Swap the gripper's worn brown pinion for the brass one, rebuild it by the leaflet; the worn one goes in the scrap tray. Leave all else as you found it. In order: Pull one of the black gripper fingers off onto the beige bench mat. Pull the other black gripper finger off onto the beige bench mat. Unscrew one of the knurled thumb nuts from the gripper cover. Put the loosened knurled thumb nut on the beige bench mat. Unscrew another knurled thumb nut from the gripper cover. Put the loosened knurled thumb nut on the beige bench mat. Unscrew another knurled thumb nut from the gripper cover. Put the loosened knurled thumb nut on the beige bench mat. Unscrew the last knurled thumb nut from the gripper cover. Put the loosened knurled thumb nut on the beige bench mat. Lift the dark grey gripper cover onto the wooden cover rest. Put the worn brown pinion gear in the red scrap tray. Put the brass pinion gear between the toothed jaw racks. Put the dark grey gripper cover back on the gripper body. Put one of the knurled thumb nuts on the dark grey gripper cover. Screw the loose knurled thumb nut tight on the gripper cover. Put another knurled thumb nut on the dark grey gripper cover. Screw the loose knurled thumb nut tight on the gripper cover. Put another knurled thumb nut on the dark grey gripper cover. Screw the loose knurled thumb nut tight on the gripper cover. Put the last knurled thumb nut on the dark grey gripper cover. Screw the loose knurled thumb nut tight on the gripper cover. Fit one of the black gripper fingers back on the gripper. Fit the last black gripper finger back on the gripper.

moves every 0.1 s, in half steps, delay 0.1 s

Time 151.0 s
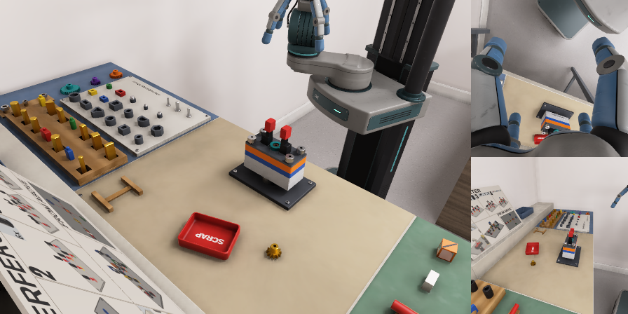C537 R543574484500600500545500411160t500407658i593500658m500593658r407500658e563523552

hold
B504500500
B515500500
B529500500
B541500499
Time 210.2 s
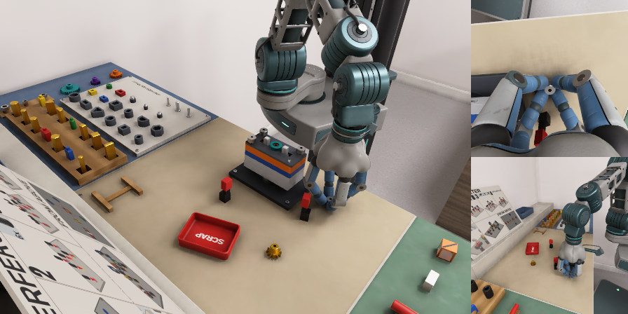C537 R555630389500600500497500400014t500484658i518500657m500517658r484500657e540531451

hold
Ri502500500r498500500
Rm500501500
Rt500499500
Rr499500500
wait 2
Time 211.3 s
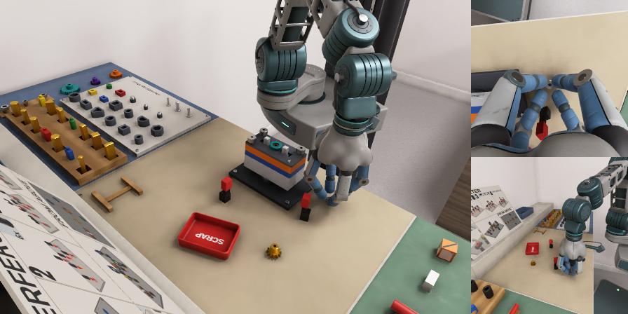C537 R555624389500600500493500400016t500482658i518500657m500518658r482500657e540530453

R491406509502570500500t500505500i495500500m500495500r505500500
R483396513502580500500t500506500i495500500m500495500r505500500
R475394518500584500500t500506500i495500500m500494500r505500500
R471394522500584500500t500506500i495500500m500494500r505500500
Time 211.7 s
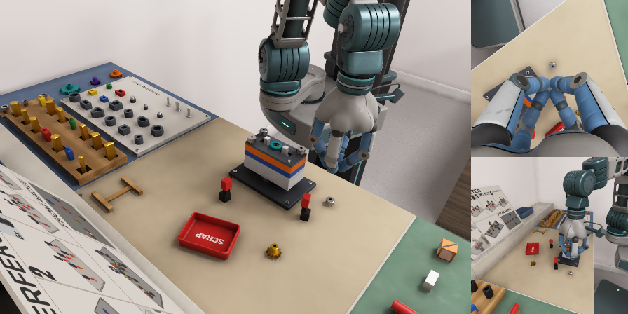C537 R552604391500600500445500417005t500488658i513500658m500513658r487500658e539526460

R472394524502584500500t500506499i494500499m500494499r506500499
R470398524502582502500t500504498i497500498m500496498r503500498
R475410520502572500500t500507496i492500496m500491496r508500496e521494515
R481422517502562500500e531496508
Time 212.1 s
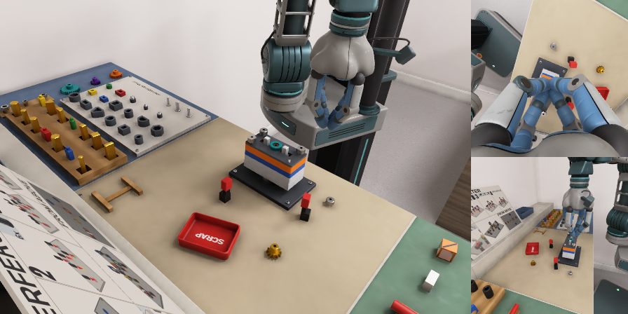C537 R546582396500600499407500462002t500490659i512500659m500511659r488500659e538524467

R483432517502558500500t500507497
R477428518502562502500
R473418520502566502500
R479430515502556502500t500506497
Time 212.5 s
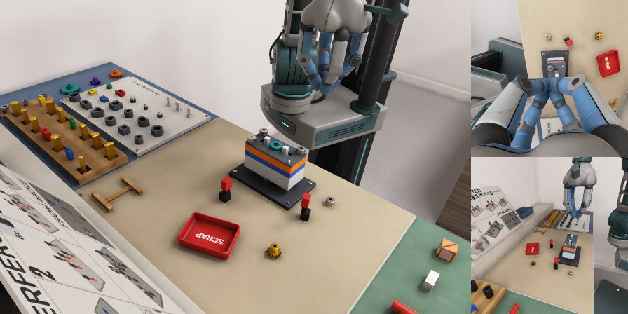C537 R542565400500600500400500507001t500491659i512500659m500510659r488500658e542524468

R485450511500544500500
R489480509500532500500
R492506507502526500500m500493496r507500497
R494536504502532500500
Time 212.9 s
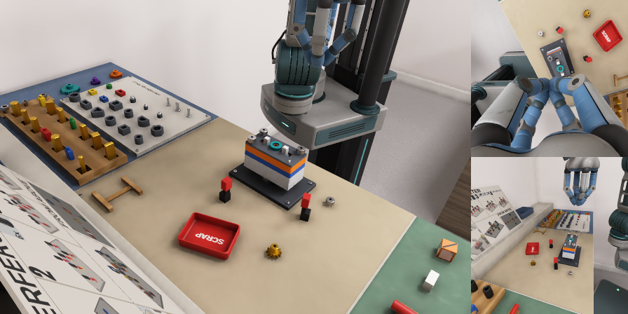C537 R539557402500600499406500534001t500490659i512500659m500510659r488500658e543524467

R498558500500544500500i493500496
R500578500500560502500t500505497
R502592500500570502500r506500496
R500598500500574500500i494500497
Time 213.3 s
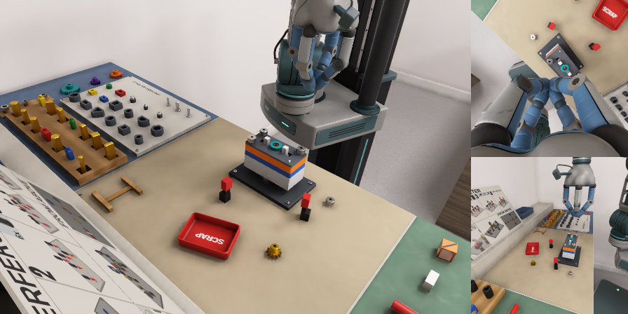C537 R538571402500600501426499567001t500490659i512500658m500510659r488500659e545523471

R500594502498572500500
R500590502498568500500r506500497
R500586502498566500500
R498574500500554500500
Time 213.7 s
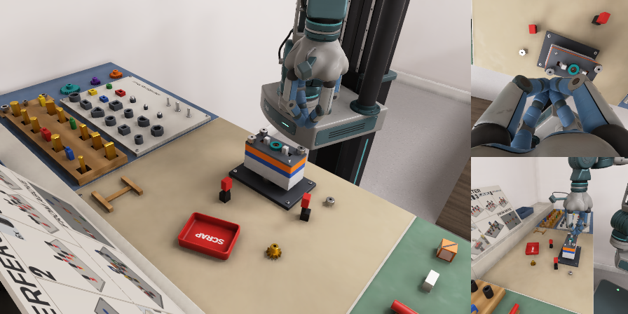C537 R538591402500600500469500595001t500490658i512500658m500510659r488500658e548523474

R500556500500538502500
R500534500498522502500t500504497
hold
Ri495500497r505500497
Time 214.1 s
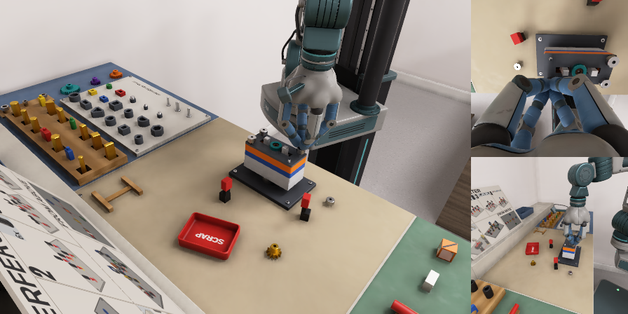C537 R538602402500600500494500600001t500490658i512500658m500510659r488500658e550523472

Rm500494496
R500500500
R500508500
R498520500
R498520502502468498500
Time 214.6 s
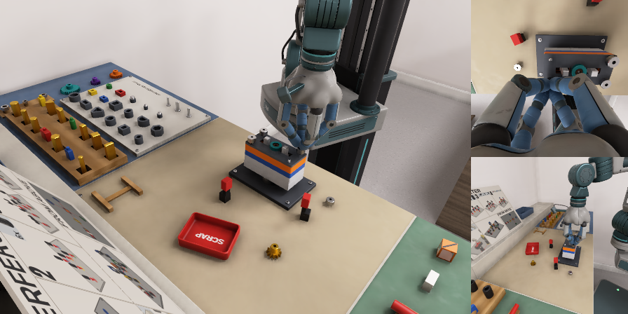C537 R538602402500600500494500600001t500490658i512500658m500510658r488500657e550523472

R500510500500420498500
R500510500500388500500t500516491i477500486m500477486r523500486
R500510500500378500500t500527482i463500471m500463471r537500471
R500510498500376500500t500531477i457500463m500457463r543500463
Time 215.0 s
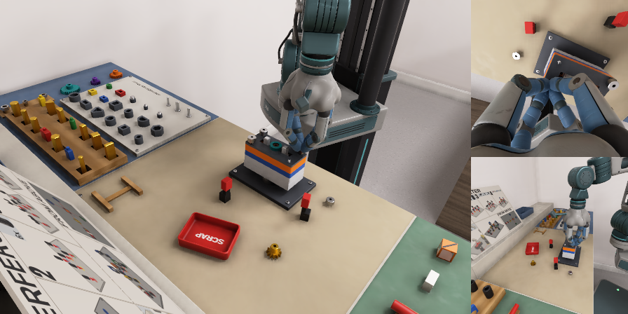C537 R538604403500600500449500586000t500491657i511500657m500510657r489500657e547523472

R500510498500376498500
R500510498502376498500t500531478
R500510498502376500500
R500510498500376500500i458500464m500457463
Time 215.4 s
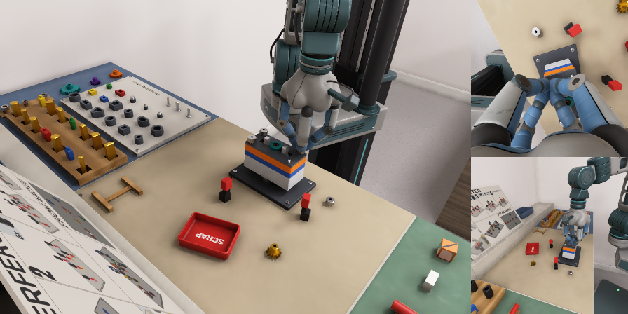C537 R538604403500600500401500514000t500492657i509500657m500509657r491500656e542523473

R500510498500376498500
R500510498500374498500t500532478i457500464r542500464
R500510498500374500500
R502510498500376500500t500532477i457500463
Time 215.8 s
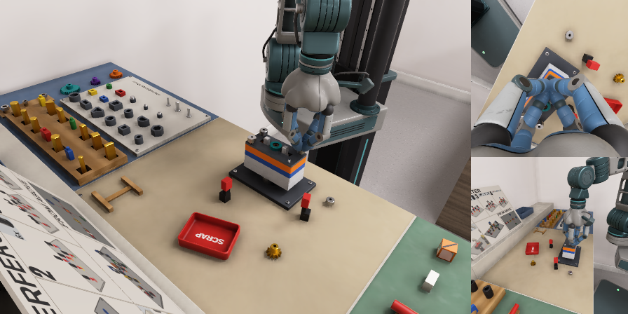C537 R538604403500600500420500440000t500492657i509500657m500509657r491500656e537523473

R502510498502376500500
R502512498502376500500
R502512498500376500500
R502512498500376500500
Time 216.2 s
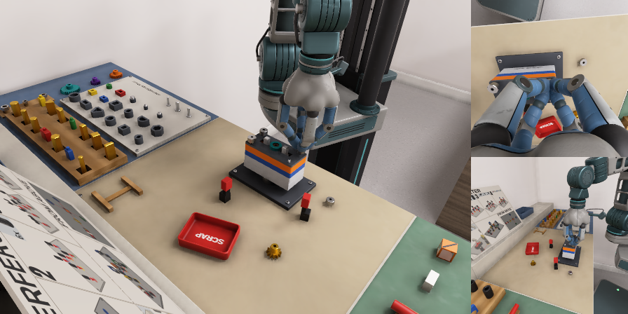C537 R538603403500600500509500400000t500492658i509500657m500509657r491500657e534524473

R502512500500376500500
R502512500500376500500
R502512500500374500500
R502512500500374500500
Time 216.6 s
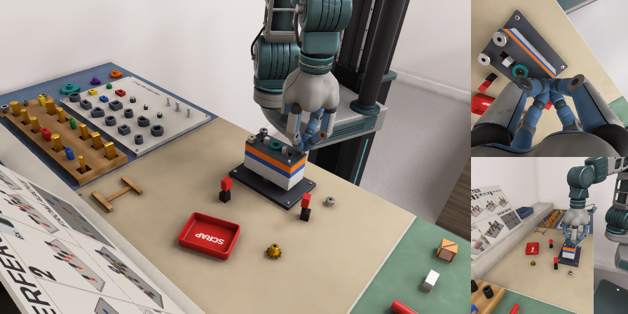C537 R538603403500600500583500444000t500492658i509500657m500509657r491500657e531524473

R502512500502376500500
R502512500502376500500
R500512500500376500500
R500512500500376500500
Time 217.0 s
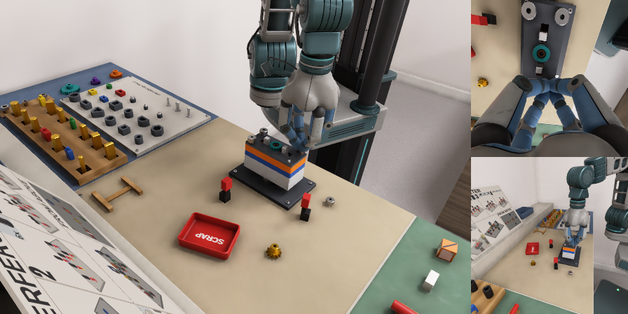C537 R538603402500600500595500531000t500492658i509500657m500509657r491500657e529524472

R500512500500376500500
R500512500500406500500
R500512500500456498500
hold
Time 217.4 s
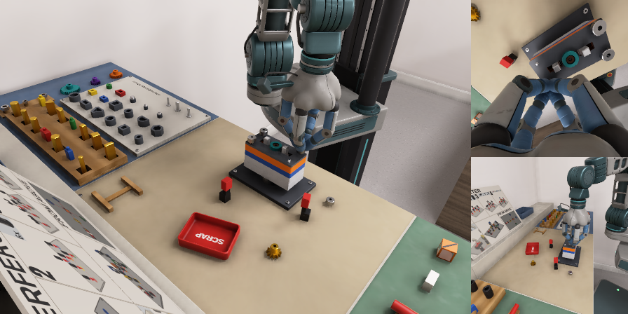C537 R538603403500600500543500590000t500492658i509500657m500509657r491500657e528525473

R500512500502498500500
hold
hold
R500508500500508500500
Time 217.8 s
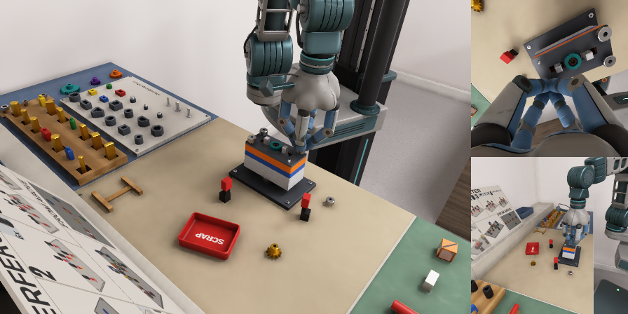C537 R538603403500600500538500592000t500492658i509500657m500509657r491500657e528525472

R500496500500550500500
R500482500500594500500
R500480500500618500500
R500488500500622500500
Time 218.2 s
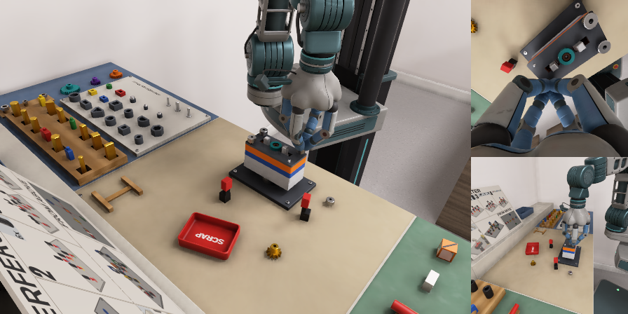C537 R538603403500600500559500581000t500492657i509500657m500509657r491500657e528525473

R500500500502622500500
R500502500500622500500
R500502500500622500500
R500500500500622500500
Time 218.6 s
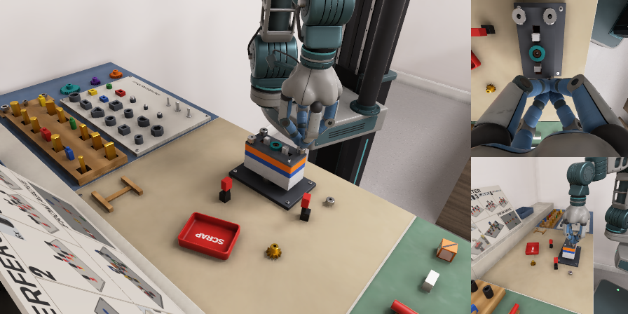C537 R538601402500600500600500494000t500492657i509500657m500508657r491500657e530524473

R500500500500622500500
R500502502500622500500t500527482i463500470m500463470r537500471
R500502500500624500500t500521486i470500478m500470478r529500479
R500502500502624500500t500515491i478500486m500478486r521500486
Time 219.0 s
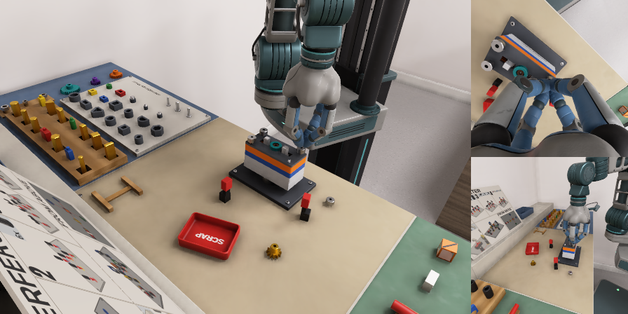C537 R538601403500600500558500418000t500492657i509500657m500508657r490500657e532524474

R500500500500622500500t500509494i487500492m500487492r513500492
R500500500500622500500t500503498i496500497m500496497r504500497
R500500500500622500500i496500497m500496497
R500502500500622500500r504500497
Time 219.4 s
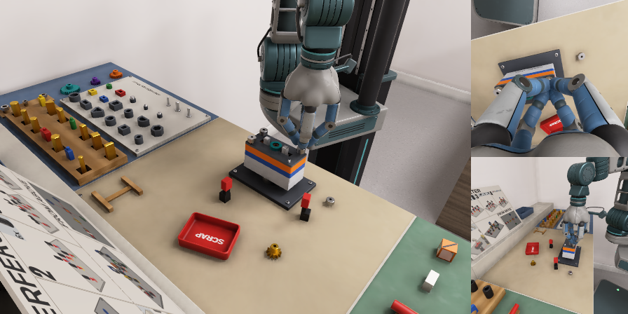C537 R538601402500600500483500402000t500491658i511500658m500509658r489500657e535523473

R500502500500622500500t500504498
R500500500500622500500
R500500500500622500500r505500498
R500500500500622502500
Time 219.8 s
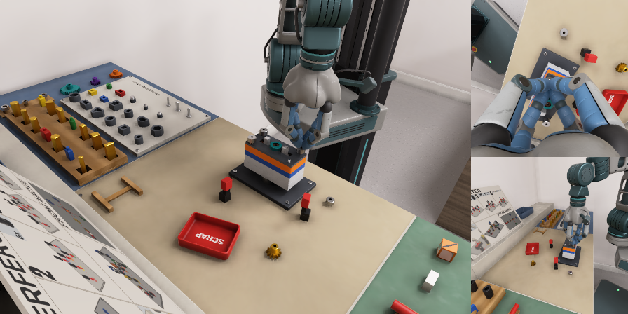C537 R538601402500600500407500462001t500490658i512500658m500510657r488500657e539523473

R500502500500622502500
R500502500500622500500
R500500502500622500500i495500498
R500500502500622500500
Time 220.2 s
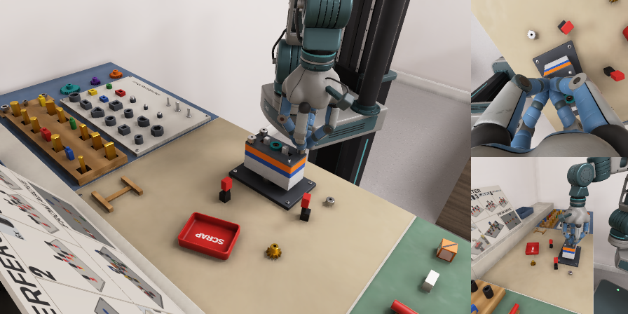C537 R538602402500600500408500539001t500490658i512500658m500510657r488500657e544523473

R500500500500622502500t500503498e520500499
R500502500500614502500i495500497
R500512500500572500500
R500520500500520500500
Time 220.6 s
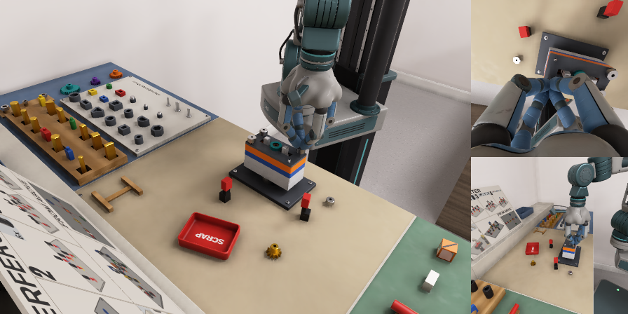C537 R538602402500600500482500598001t500490658i512500658m500510657r488500657e549523473

R500514500500454500500
R500508500500404500500t500502500i499500500m500498500r502500500
R498508500500380500500i498500500
R498508500500376500500t500503500i497500500r503500500
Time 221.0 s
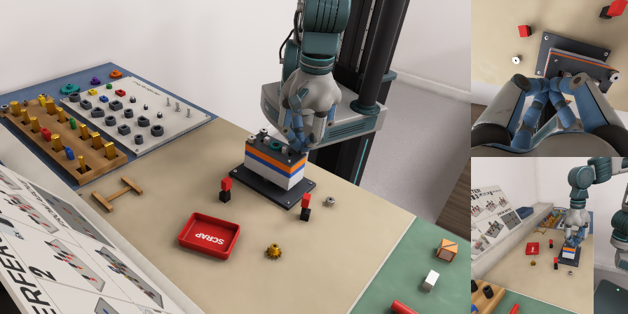C537 R538604403500600500471500596001t500490657i512500657m500510657r488500657e548523472

R498508498500374500500m500497500r505500499
R498508498500374500500i495500499r506500499
R498510498500376498500t500506497i491500495m500492496r510500495
R500510498502376498500t500511494i484500491m500486492r516500491
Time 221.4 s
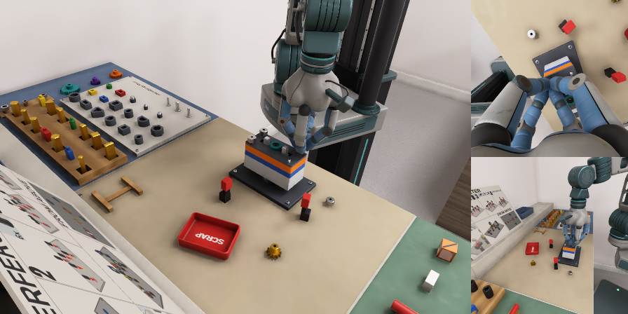C537 R538603403500600500404500527001t500490659i512500659m500510658r488500659e543523473

R500510498502374500500t500508496i489500494m500491495r511500494
R500510498500374500500t500509495i488500494m500490494r512500493
R500510498500376498500t500510495i487500493m500488494r514500493
R500510498500376498500i485500492m500487493r515500492
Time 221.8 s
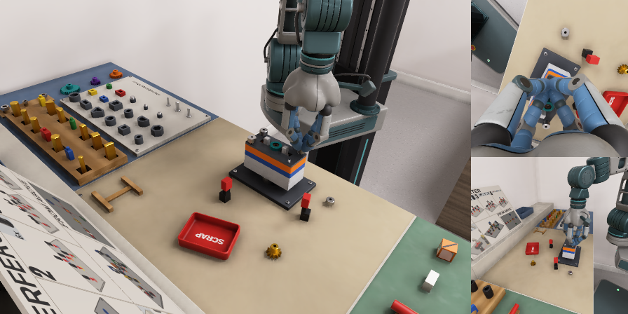C537 R538603403500600500419500442000t500491658i511500658m500509657r489500659e538523473

R500510498500374500500t500511494m500486492r516500491
R502510498500374500500t500512494i483500491m500485492r517500491
R502510498500374500500t500513493i482500490m500483490r518500489
R502510498500374500500i481500489m500482490r520500489
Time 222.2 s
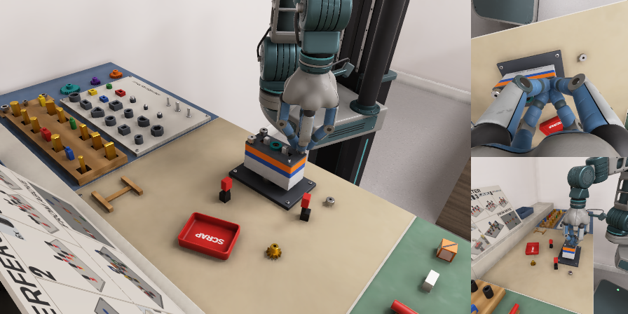C537 R538603403500600500495500400000t500491658i511500658m500509657r489500658e534524473

R502510498500376500500t500514492i480500488m500481489r521500488
R502510498502376500500t500515492i479500487m500480488r522500487
R502510500502374500500t500516491i478500486m500479487r523500486
R502510500500374500500i477500486m500478486r524500485
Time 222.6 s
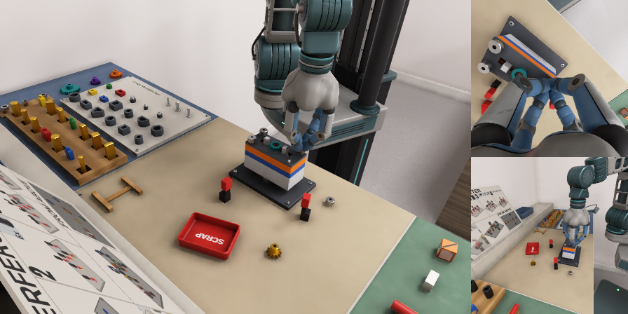C537 R538603403500600500575500433000t500491658i511500658m500509657r489500658e532524473

R500510500500374500500t500517490i476500485m500477485r525500484
R500510500500374500500i475500484m500476484r526500483
R500510500500376500500t500518489i474500483m500475483r527500482
R500510500500376500500t500519488i473500482m500474482r528500481
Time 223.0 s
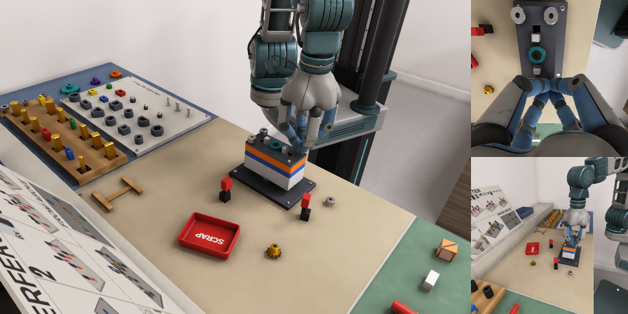C537 R538603402500600500598500517000t500491658i511500658m500509657r490500658e530524473

R500510500500374500500t500520488i472500481m500473481r529500480
R500510500502382500500t500520487i471500480m500472480
R500510500502426500500t500521486i470500479m500471479r531500478
R500510500500470500500t500522486i469500478m500470478
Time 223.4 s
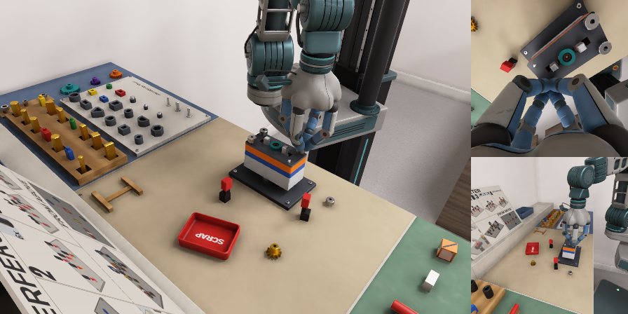C537 R538603403500600500558500582000t500491658i510500658m500509657r490500658e528525472

Ri468500477m500469477r532500476
Rt500523485i467500476m500468476r533500475
R500506500502508500500t500524484i467500475m500467475r534500474
R500494500502548500500i466500474m500466474r535500473
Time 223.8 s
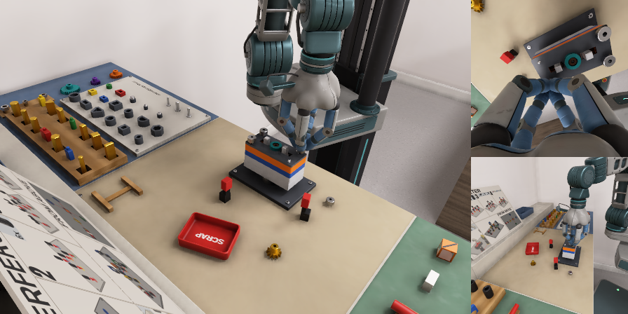C537 R538603403500600500538500592000t500491658i510500657m500509657r490500658e528525473

R500482500500594500500t500525483i465500473m500465473r536500472
R500480500498618500500t500526482i464500472m500464472
R500488502500622500500t500526482i463500471m500464471r537500470
R500500500500622500500i462500469m500464470r538500469
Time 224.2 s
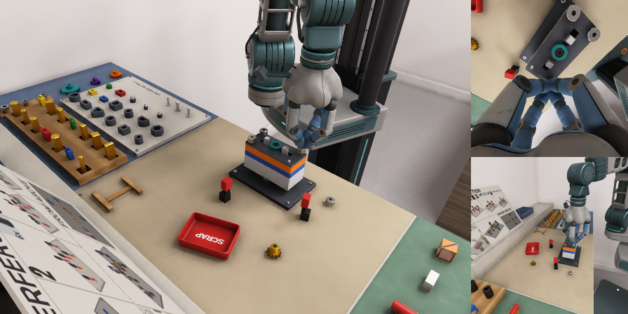C537 R538601403500600500582500557000t500492657i510500657m500508657r490500658e529524473

R500502500500622500500t500527481m500463469r539500468
R500500500500622500500t500528480i461500467m500462468r540500467
R500500500502622500500i460500466m500461467r541500465
R500502500502622500500t500529479i459500465m500461466
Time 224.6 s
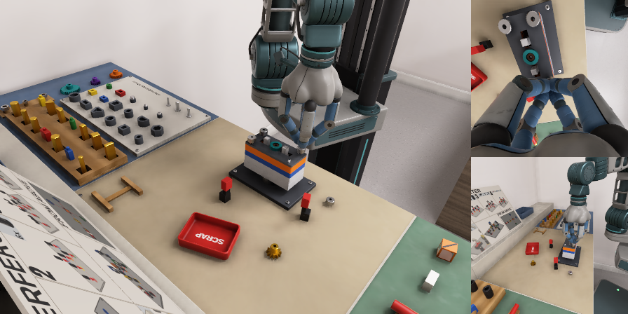C537 R538601403500600500596500472000t500492657i510500657m500508657r490500658e530524474

R500502500500622500500t500524483i465500473m500467473r535500472
R500500500500622500500t500518488i473500481m500474481r528500480
R500500500500622500500t500513492i481500487m500482488r519500487
R500502500500622500500t500506496i490500494m500491494r510500493
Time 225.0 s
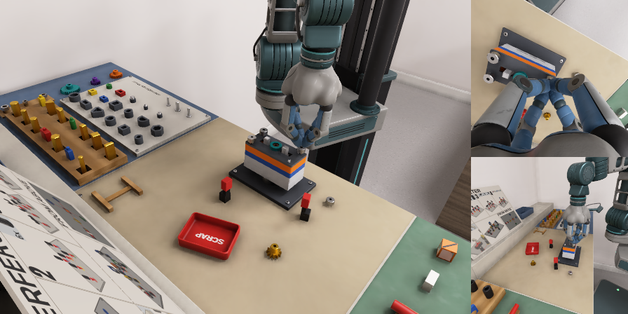C537 R538601402500600500538500407000t500492657i510500658m500508657r490500658e533524473

R500502500500622500500t500502498i497500497m500498498r504500497
R500500502500622500500
R500500500500622500500
R500500500500622500500i495500498
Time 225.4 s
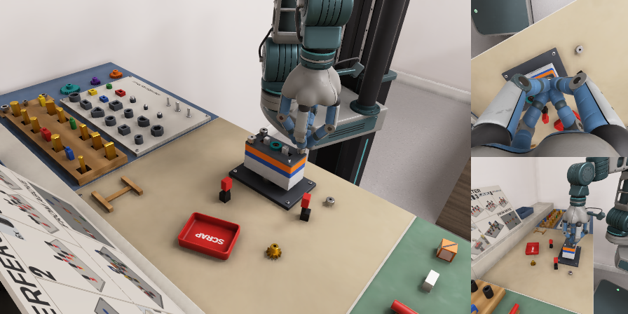C537 R538601402500600500461500408001t500490657i512500657m500510657r488500658e536523474

R500502500502622500500t500503499
R500502500500622500500r505500498
R500500500500622502500r505500497
R500500502500622502500
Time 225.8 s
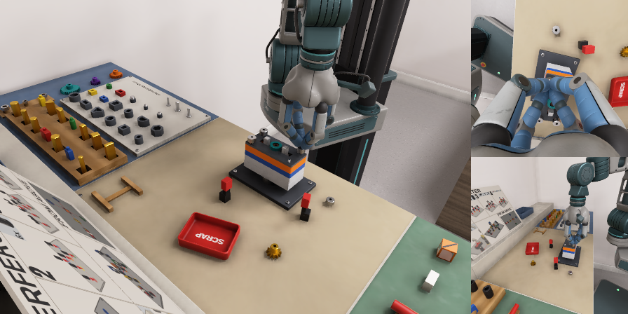C537 R538601402501600500401501483001t500490657i512500658m500510657r488500658e541523473

R500502500500624500500
R500502500500624500500
R500500500500622500500
R500500500500620502500
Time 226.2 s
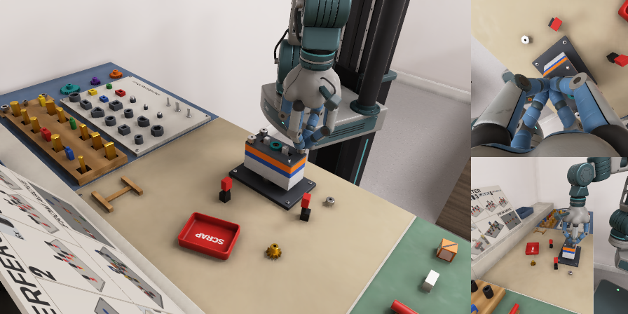C537 R538602402501600500426500567001t500490657i512500658m500510657r488500657e546523473

R500502500500614502500
R500510500500572500500
R500518500500520500500
R500514502500454500500
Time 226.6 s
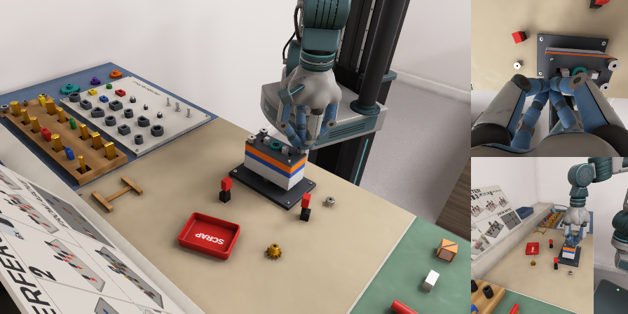C537 R538602402500600500492500600001t500490657i512500658m500510657r488500657e551523472

R500506500500404500500e472500504
R500508500500380500500t500514492i479500487m500481488r521500487
R500508500500376500500t500524483i464500473m500466474r536500473
R500506500500376500500t500530477i458500463m500459464r543500463
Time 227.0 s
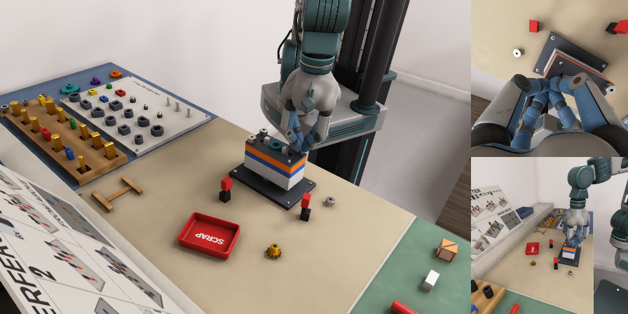C537 R538603403500600500441500581000t500491657i512500657m500510656r488500657e547523472

R500506500500374500500t500529478i459500464r542500464
R500506498500374498500
R500506498502374498500t500530479i459500465m500459465
R500506498502376500500
